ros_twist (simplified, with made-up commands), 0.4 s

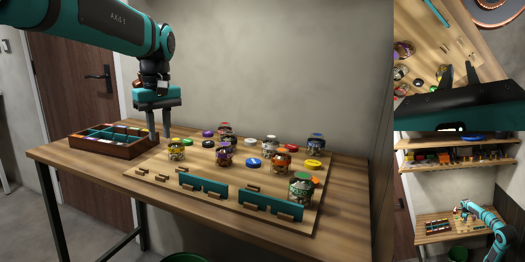R 439 78 120, 0 1 -100, -85 53 1, 29. Camera -64 -295 331, 84 44 -31, 46 -89 -2

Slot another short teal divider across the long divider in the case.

twist: {linear: {x: -0.058, y: -0.219, z: -0.002}, angular: {x: 0.01, y: 0.00, z: 0.64}}
gripper: {position: 0.029}
